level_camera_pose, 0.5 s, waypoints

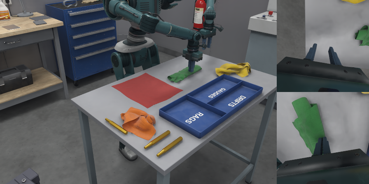R 305 631 1380, 1 100 1, 67 1 -75, 4. L 444 574 1617, 1 100 -1, -79 0 -61, 40. Base. Camera 665, -1 49 87, 100 2 0
R576658595501600501567501425004 L611644654501600499421500439040 B500500500

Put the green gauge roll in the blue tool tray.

R574654593500600501567500425020 L609645647500600499404500473047
